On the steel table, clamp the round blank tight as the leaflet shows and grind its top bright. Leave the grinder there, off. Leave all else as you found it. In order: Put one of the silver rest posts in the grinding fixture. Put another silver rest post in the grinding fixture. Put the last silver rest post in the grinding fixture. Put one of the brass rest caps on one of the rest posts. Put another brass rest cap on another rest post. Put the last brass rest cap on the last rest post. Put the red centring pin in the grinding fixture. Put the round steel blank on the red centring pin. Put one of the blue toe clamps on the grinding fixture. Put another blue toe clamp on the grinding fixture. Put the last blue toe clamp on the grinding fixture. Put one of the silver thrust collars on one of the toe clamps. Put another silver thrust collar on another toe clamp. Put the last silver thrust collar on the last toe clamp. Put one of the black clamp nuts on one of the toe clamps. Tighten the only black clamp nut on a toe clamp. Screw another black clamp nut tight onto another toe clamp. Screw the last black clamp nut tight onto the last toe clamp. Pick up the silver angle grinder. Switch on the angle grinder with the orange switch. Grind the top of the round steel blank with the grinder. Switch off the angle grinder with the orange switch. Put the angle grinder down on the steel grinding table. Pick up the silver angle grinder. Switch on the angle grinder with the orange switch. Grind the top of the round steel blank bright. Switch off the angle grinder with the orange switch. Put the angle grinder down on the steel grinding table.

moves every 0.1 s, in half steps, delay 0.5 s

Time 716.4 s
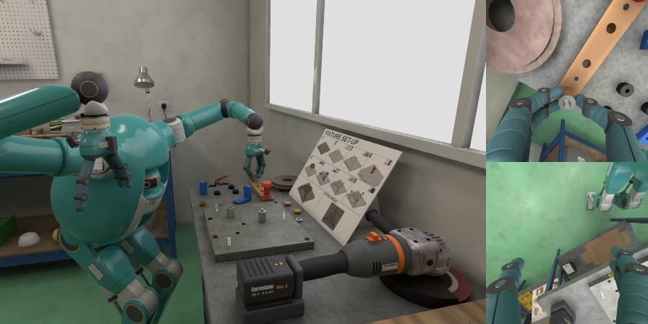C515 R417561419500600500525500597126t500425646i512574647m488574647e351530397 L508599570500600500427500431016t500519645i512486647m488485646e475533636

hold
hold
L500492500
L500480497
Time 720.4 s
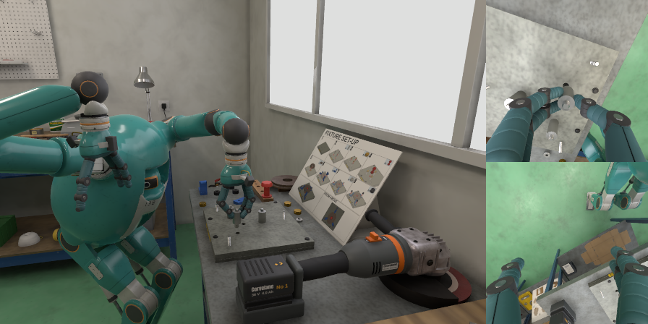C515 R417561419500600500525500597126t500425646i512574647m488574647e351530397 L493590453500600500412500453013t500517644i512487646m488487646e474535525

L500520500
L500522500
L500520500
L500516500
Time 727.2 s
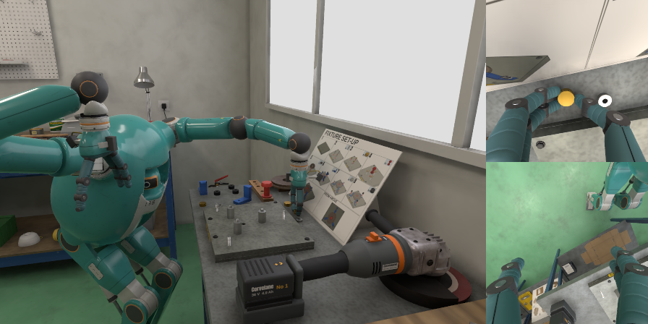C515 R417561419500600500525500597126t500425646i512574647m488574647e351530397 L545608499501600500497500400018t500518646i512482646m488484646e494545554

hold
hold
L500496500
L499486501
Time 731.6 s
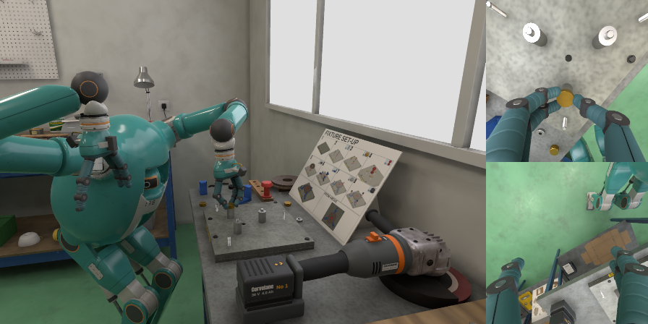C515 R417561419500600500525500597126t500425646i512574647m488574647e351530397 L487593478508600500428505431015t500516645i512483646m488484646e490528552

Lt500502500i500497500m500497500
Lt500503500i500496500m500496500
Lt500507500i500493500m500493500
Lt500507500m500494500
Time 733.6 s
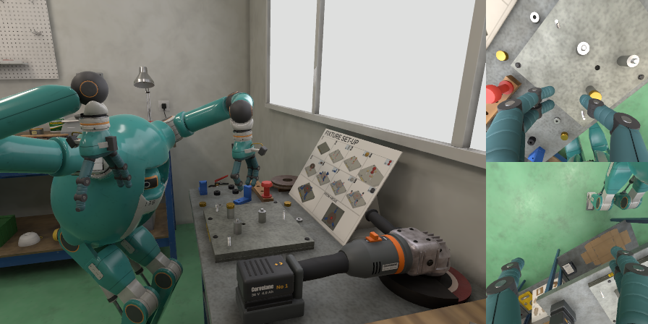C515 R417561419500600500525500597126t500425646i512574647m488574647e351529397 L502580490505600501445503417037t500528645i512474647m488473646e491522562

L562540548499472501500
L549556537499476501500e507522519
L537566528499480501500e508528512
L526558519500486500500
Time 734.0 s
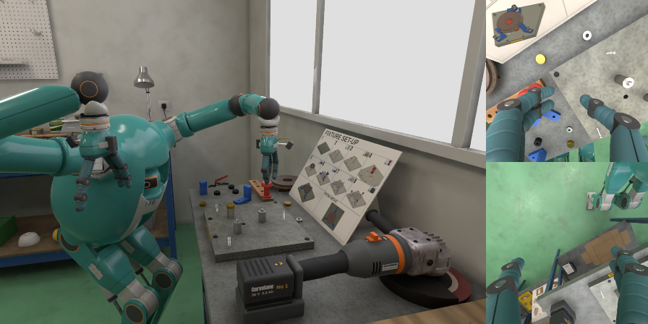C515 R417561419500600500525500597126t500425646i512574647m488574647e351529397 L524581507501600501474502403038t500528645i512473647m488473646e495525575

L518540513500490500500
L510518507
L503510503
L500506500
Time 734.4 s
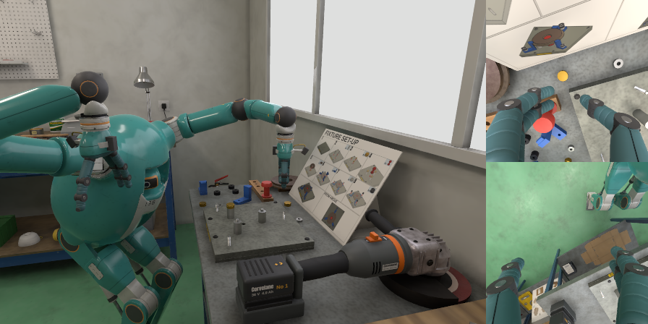C515 R417561419500600500525500597126t500425646i512574647m488574647e351530397 L535590515500600500491500400038t500528645i512473647m488473646e496529578

hold
hold
hold
L500510497
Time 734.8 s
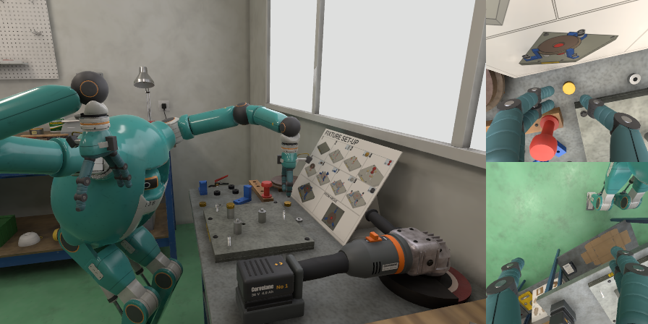C515 R417561419500600500525500597126t500425646i512574647m488574647e351530397 L538598518500600500497500400038t500528645i512473647m488473646e497534580

L500524494
L500540494501498499500
L499546496
L499538499
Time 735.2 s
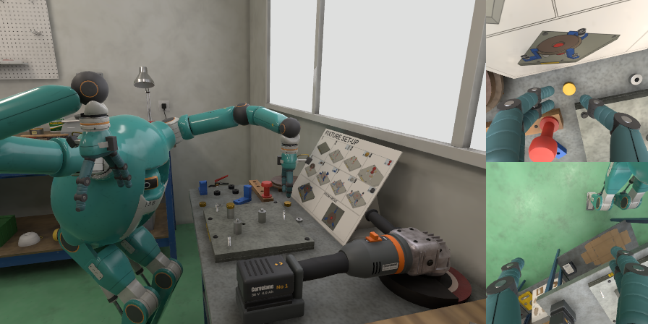C515 R417561419500600500525500597126t500425646i512574647m488574647e351530397 L538598518500600500497500400038t500528645i512473647m488473646e497534580

L500524500
hold
hold
Lt500497500i500504500m500503500
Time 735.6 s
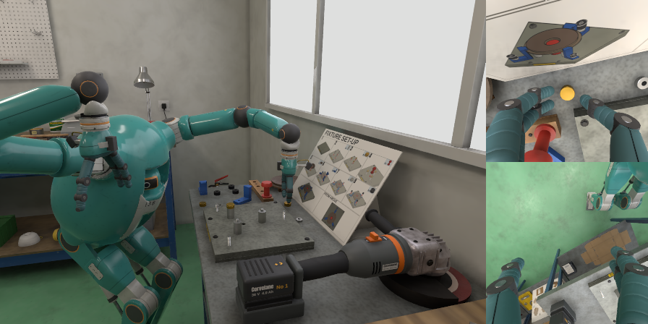C515 R417561419500600500525500597126t500425646i512574647m488574647e351530397 L538605517500600501498501400038t500528645i512473647m488473646e498537579

L500506500t500496500m500504500
hold
Lt500496500i500504500m500504500
Lt500496500i500504500m500504500
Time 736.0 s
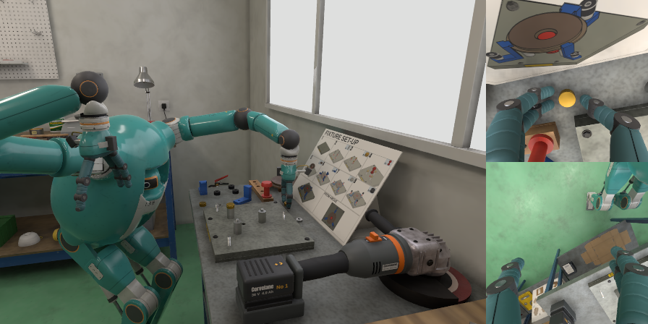C515 R417561419500600500525500597126t500425646i512574647m488574647e351530397 L538608517501600501498501400038t500528645i512473646m488473646e498539578

Li500504500m500504500
Lt500496500i500504500m500504500
Lt500496500i500504500m500504500
Li500504500m500504500
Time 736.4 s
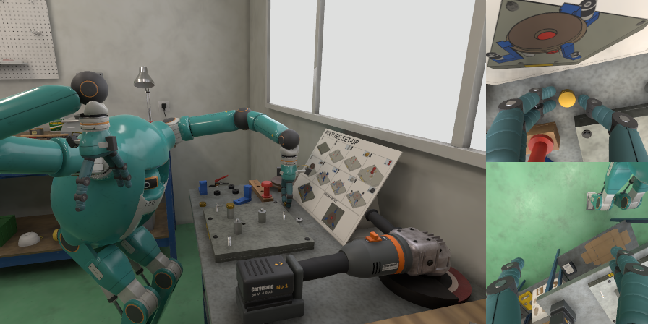C515 R417561419500600500525500597126t500425646i512574647m488574647e351530397 L538608517501600501498501400031t500525645i512476646m488477646e498539578

Lt500496500i500504500m500504500
Lt500499500i500504500m500501500
L500506503500500500500t500501500i500504500m500499500
Lt500492497i500505498m500506498
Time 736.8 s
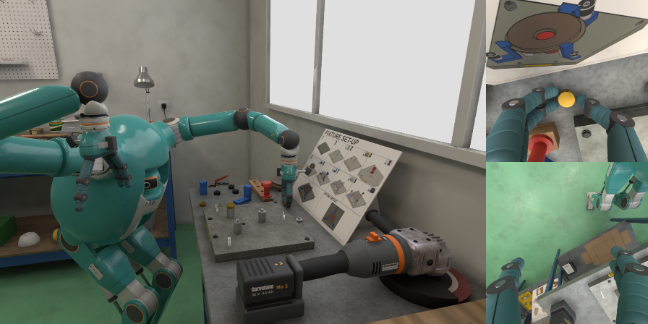C515 R417561419500600500525500597126t500425646i512574647m488574647e351530397 L538608517501600500498500400023t500521645i512480646m488481646e498539579

Lt500482493i500511496m500513496
Lt500474488i500517493m500519493
L500504500
Lt500477489i500517493m500518493
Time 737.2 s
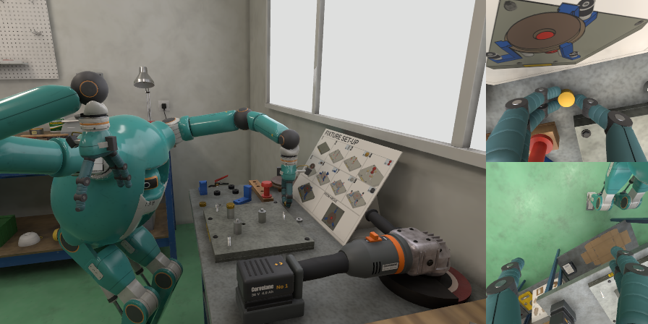C515 R417561419500600500525500597126t500425646i512574647m488574647e351530397 L538608517501600500498500400020t500520645i512483646m488483646e498539579

Li500518493
Lt500478490
hold
hold
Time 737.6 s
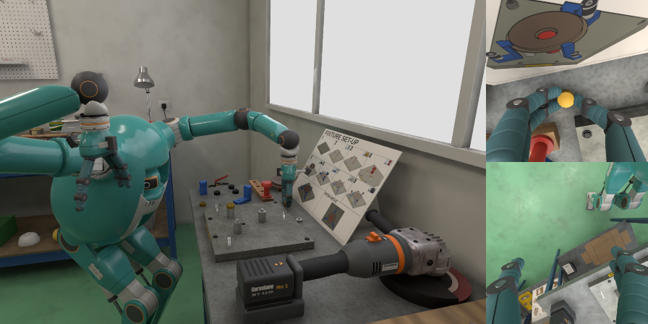C515 R417561419500600500525500597126t500425646i512574647m488574647e351530397 L538609517501600500498500400016t500517644i512484646m488484646e498539579

L500496500
L499484499
L497458494500502500500
L493432487500504500500
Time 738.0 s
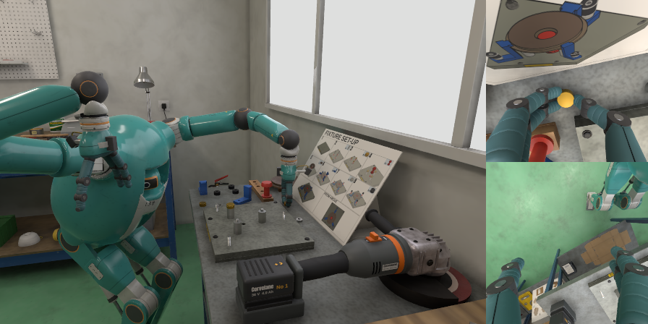C515 R417561419500600500525500597126t500425646i512574647m488574647e351530397 L538609517501600500498500400015t500517644i512484646m488484646e498539579

L488412476500506500500
L481404468500508500500
L473416454500510500500
L465438437500512500500
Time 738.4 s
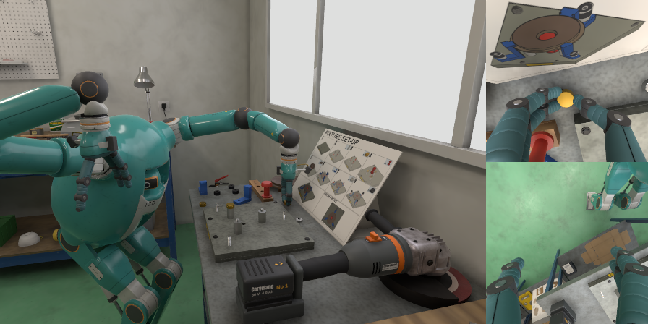C515 R417561419500600500525500597126t500425646i512574647m488574647e351530397 L538606517500600500498500400015t500517644i512484646m488484646e498539579

L454466417500512500500e482478434
L446488405500514500500
L442500401500516500500
L442504401500514500500
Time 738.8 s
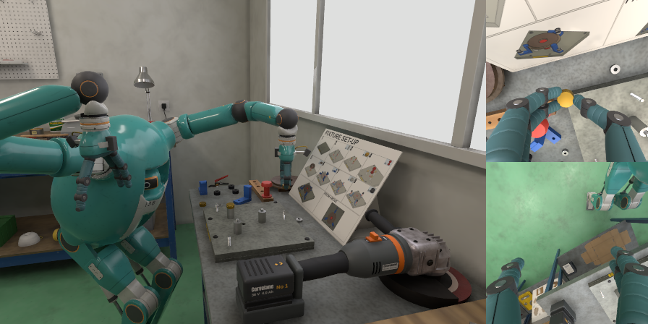C515 R417561419500600500525500597126t500425646i512574647m488574647e351530397 L535587511501600500493500400015t500517644i512484646m488484646e496531576

L449508408500514500500
L457516422500512500500
L469514447500508500500
L481510468
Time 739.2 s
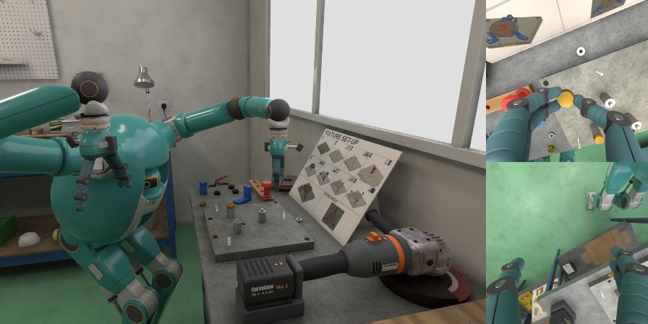C515 R417561419500600500525500597126t500425646i512574647m488574647e351529397 L523581490501600500481500402015t500517644i512484646m488484646e491526557

L492506486499502499500
L499506496
hold
hold
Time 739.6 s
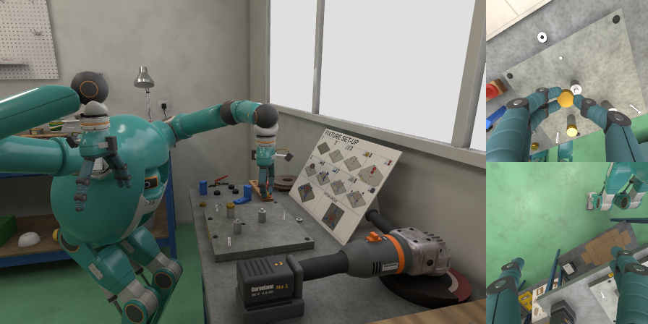C515 R417561419500600500525500597126t500425646i512574647m488574647e351529397 L513583473500600501472501404015t500517644i512484646m488484646e485529541

hold
L500506500
L499512499503500500500
L499516499504500499500
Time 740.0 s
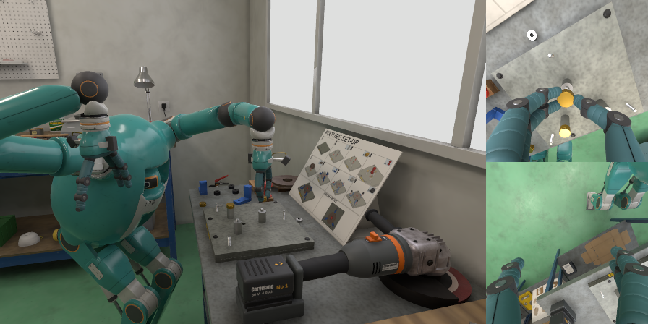C515 R417561419500600500525500597126t500425646i512574647m488574647e351529397 L512585471501600500471501404015t500517644i512484646m488484646e484530540

L499520499504500499500
L500520500
L501518499501500499500
L501518499
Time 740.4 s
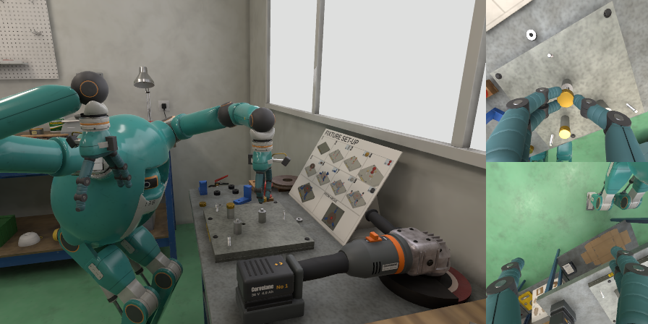C515 R417561419500600500525500597126t500425646i512574647m488574647e351529397 L512585471501600500472501404015t500517644i512484646m488484646e485530540

L499518499
L499516499
L500514500
L500508500
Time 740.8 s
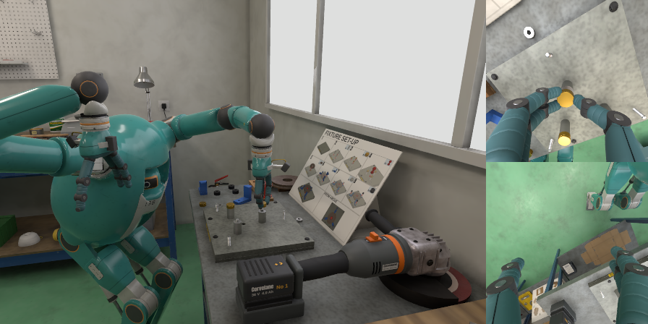C515 R417561419500600500525500597126t500425646i512574647m488574647e351529397 L512590471502600503472503404015t500517644i512484646m488484646e484533538

hold
hold
L500506500t500489496i500510497m500510497
Lt500501500i500501500m500501500
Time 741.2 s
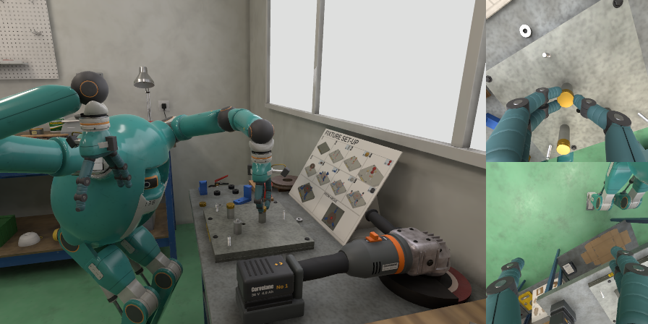C515 R417561419500600500525500597126t500425646i512574647m488574647e351529397 L512593470502600503472504404015t500517644i512484646m488484646e484534538

Lt500501500i500499500m500499500
Lt500502500i500497500m500497500
Lt500503500i500496500m500496500
Lt500506500i500493500m500493500
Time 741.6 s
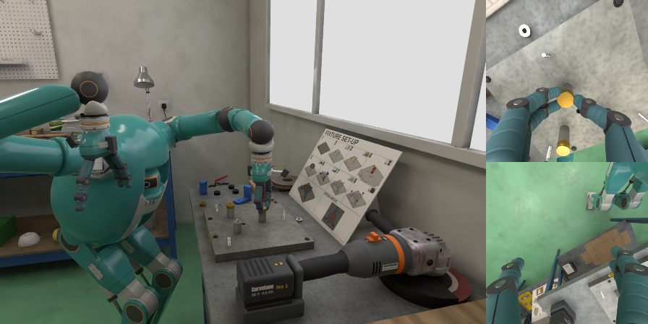C515 R417561419500600500525500597126t500425646i512574647m488574647e351529397 L512593470502600503472504404015t500517644i512484646m488484646e485534538

Lt500506500i500493500
hold
hold
Lt500501500
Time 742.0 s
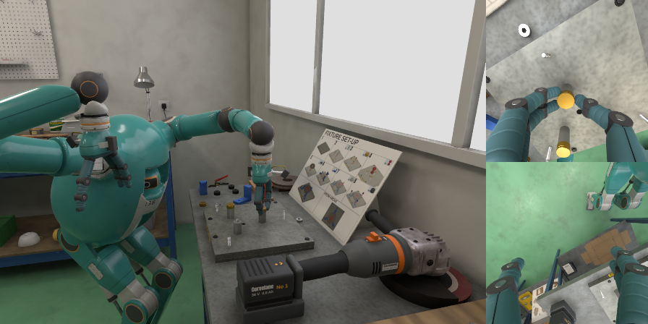C515 R417561419500600500525500597126t500425646i512574647m488574647e351529397 L512594470502600503472504404021t500520645i512482646m488481646e485535538

L500494500t500501501
L499486501
L491474508500504500500
L480462519500512500500
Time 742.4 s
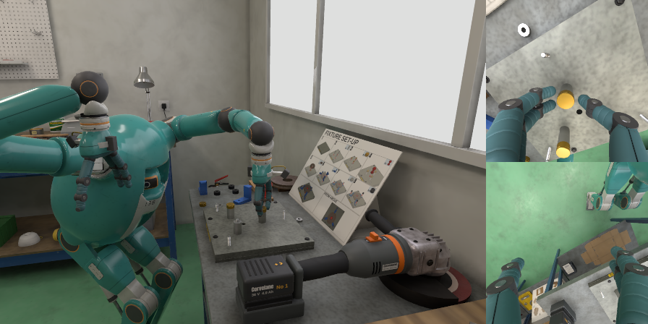C515 R417561419500600500525500597126t500425646i512574647m488574647e351529397 L512594470502600503471504404033t500526645i512475646m488475646e485535538

L462460536500522500500t500501500i500499500m500498500
L441468556499534501500e525454578
L426480570500542503500e525460590
L419490577500546503500i500499500
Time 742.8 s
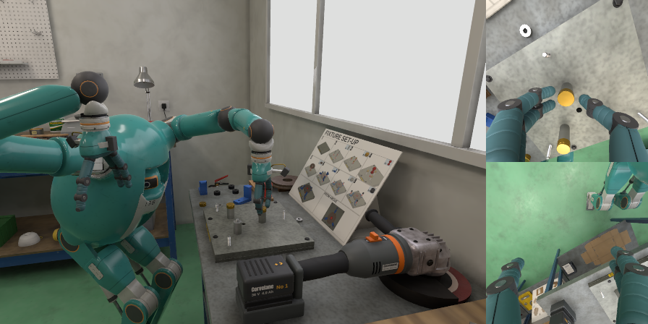C515 R417561419500600500525500597126t500425646i512574647m488574647e351529397 L512592471502600503471504404035t500527645i512474646m488475646e485534538

L414498578500548503500
L412502581500548503500
L412502581500548503500
L414502578501548504500
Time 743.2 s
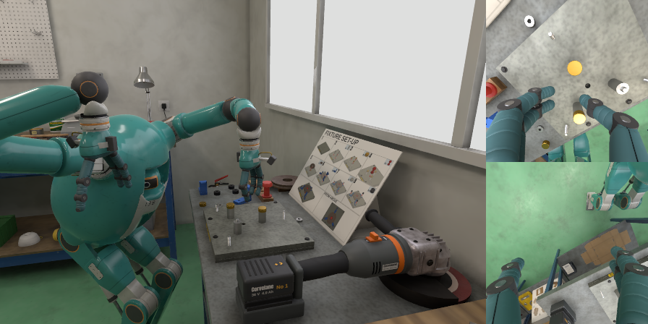C515 R417561419500600500525500597126t500425646i512574647m488574647e351530397 L502585480503600502452503412037t500528646i512474646m488474646e488526550

L420512573501546504500e503498550
L430526563501540504500e503504538
L443542551501534504500e506516524
L455554540500528503500
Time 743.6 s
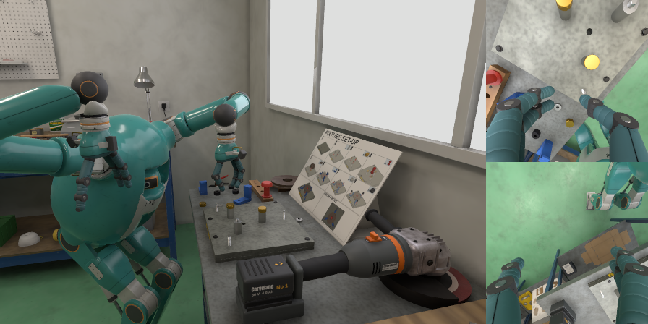C515 R417561419500600500525500597126t500425646i512574647m488574647e351530397 L483584497503600500424502434037t500528646i512473646m488473646e492521568

L467552529500522503500
L480534519501514501500
L488518511501508501500
L496510504
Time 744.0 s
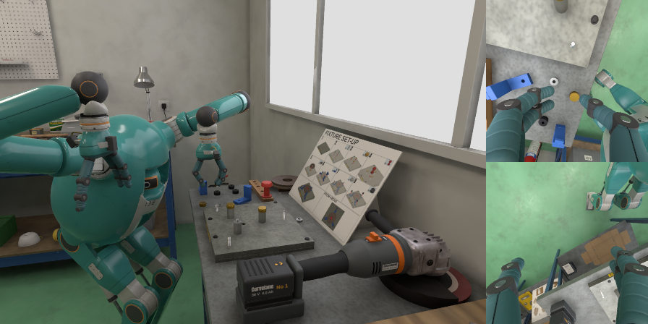C515 R417561419500600500525500597126t500425646i512574647m488574647e351530397 L466588512501600500408501462037t500528646i512473646m488473646e493521580

L499506501
L500502500500500500500
hold
hold
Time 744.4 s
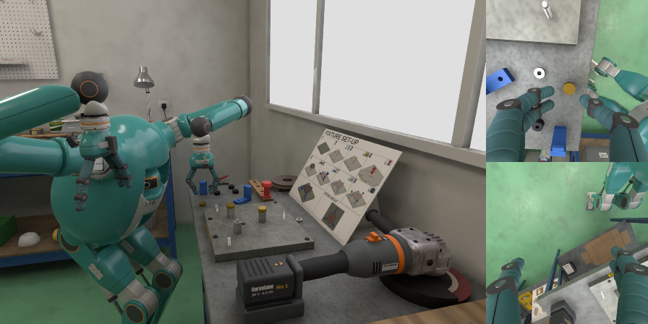C515 R417561419500600500525500597126t500425646i512574647m488574647e351530397 L460597518500600500403500476037t500528646i512473646m488473646e495526582

L499512499
L497526497
L496538498
L497544500
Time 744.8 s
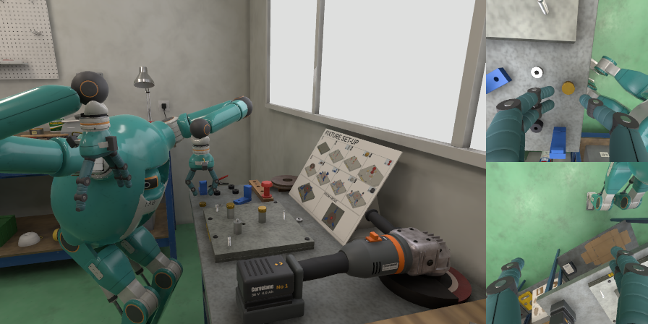C515 R417561419500600500525500597126t500425646i512574647m488574647e351530397 L459598518500600500403500477037t500528646i512473646m488473646e495527582

L499536499
L500524500e502510493
L500512500e499498496
Le499496499
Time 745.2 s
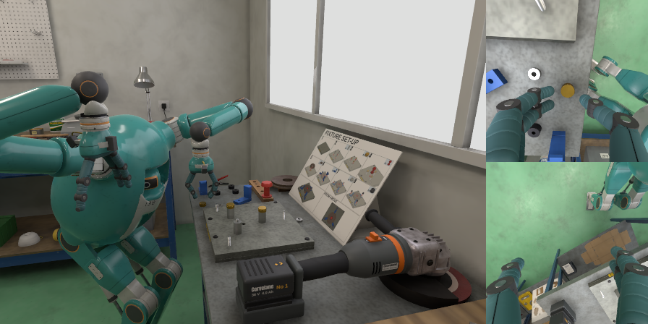C515 R417561419500600500525500597126t500425646i512574647m488574647e351530397 L459603518500600500403500477037t500528646i512473646m488473646e496530580

hold
Lt500495500i500504500m500504500
hold
hold
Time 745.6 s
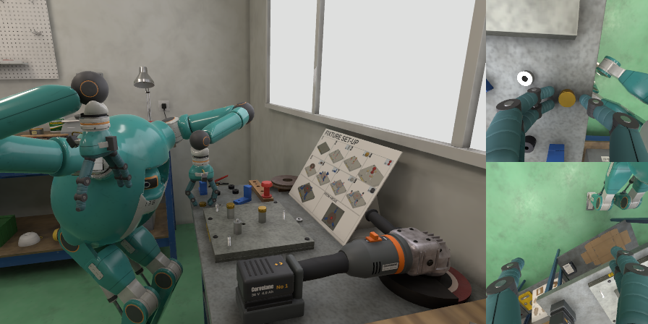C515 R417561419500600500525500597126t500425646i512574647m488574647e351530397 L459608518500600500403500477037t500528646i512473646m488473646e497533579

Lt500495500i500504501m500504501
Lt500495500i500504501m500504501
Lt500495500i500504500m500504500
L500506500500500500500t500495500i500505500m500505500
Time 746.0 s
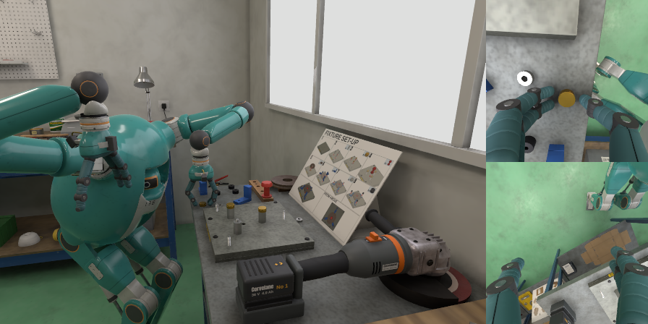C515 R417561419500600500525500597126t500425646i512574647m488574647e351530397 L459608517500600500403500477033t500525645i512475646m488475646e497532579

Lt500495500i500505500m500505500
Lt500495500i500505500m500505500
Lt500500499i500505500m500499500
L501506501t500491497i500506498m500507498
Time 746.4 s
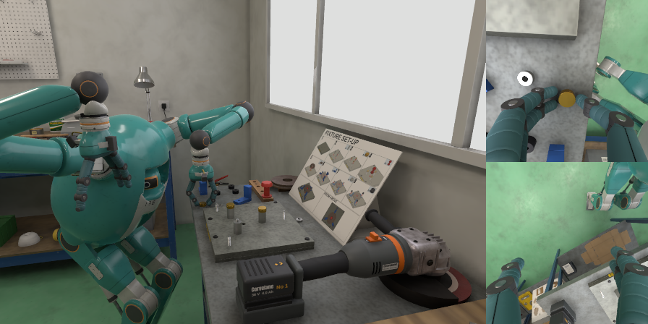C515 R417561419500600500525500597126t500425646i512574647m488574647e351530397 L459608517500600500403500477026t500521646i512478647m488478647e497532579

Lt500481492i500513495m500513495
Lt500474487i500518492m500519492
Lt500476488
Li500518492m500519492
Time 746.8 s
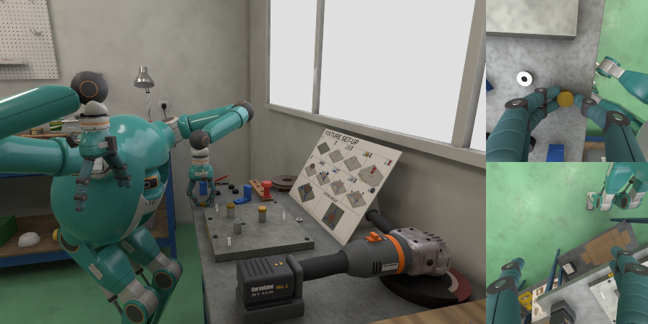C515 R417561419500600500525500597126t500425646i512574647m488574647e351530397 L459608517500600500403500477020t500518646i512482647m488481647e497532579

hold
Li500518493
hold
hold
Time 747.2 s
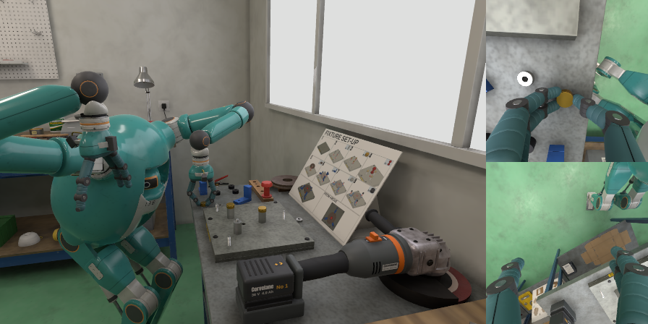C515 R417561419500600500525500597126t500425646i512574647m488574647e351530397 L459608517500600500403500477015t500516645i512484646m488483646e497532579

hold
L499496501
L500486500
L504464493500498500500
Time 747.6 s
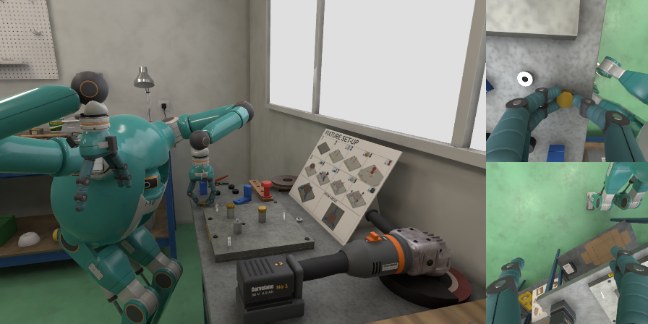C515 R417561419500600500525500597126t500425646i512574647m488574647e351530397 L459609517500600500403500477015t500516645i512484646m488483646e497532579

L507442485500492500500
L513422473500488500500
L521412464500484500500
L525416451500480500500
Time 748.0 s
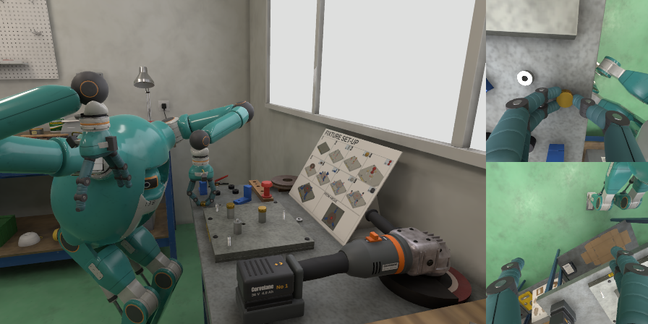C515 R417561419500600500525500597126t500425646i512574647m488574647e351530397 L459608518500600500403500477015t500516645i512484646m488483646e497532579

L530430441500476500500
L537458426500472500500e484476446
L546480412500470500500
L552494404500470500500
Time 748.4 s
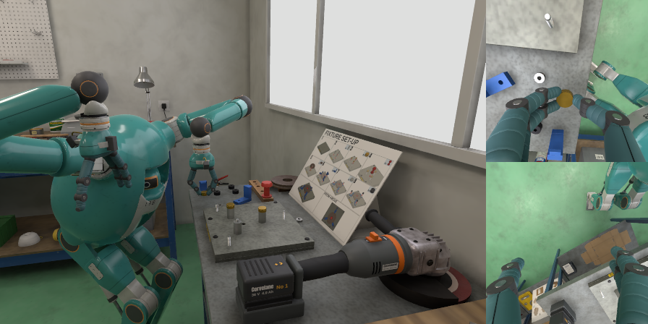C515 R417561419500600500525500597126t500425646i512574647m488574647e351530397 L461594513500600500405500470015t500516645i512484646m488483646e495526579

L553500402500468500500
L553502402499468499500
L552502401500468497500
L549504404500468497500
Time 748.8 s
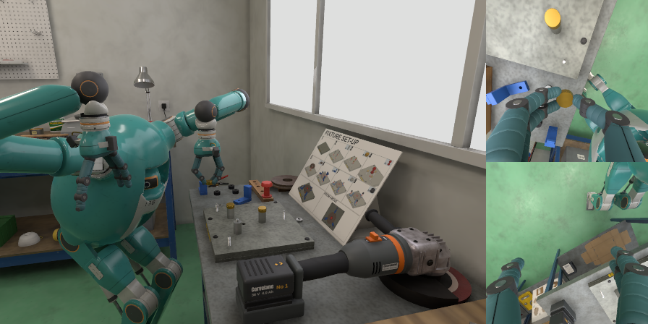C515 R417561419500600500525500597126t500425646i512574647m488574647e351530397 L469581499500600500412500452015t500516645i512484646m488483646e492519572

L549508409499470499500
L545514419497474497500
L539518430499478499500
L527514450499484499500
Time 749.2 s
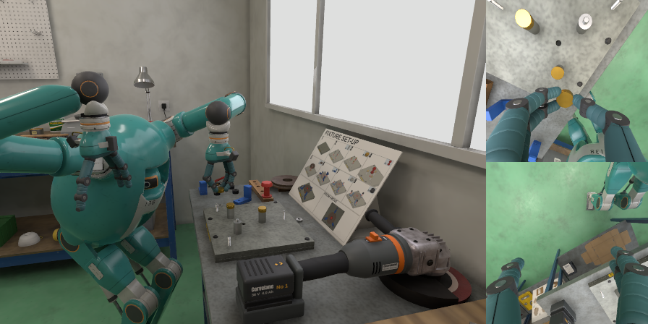C515 R417561419500600500525500597126t500425646i512574647m488574647e351529397 L482581475499600501428500430015t500516645i512484646m488483646e487522549

L516510471499490499500
L507506487
L502506496
L501504499500500497500
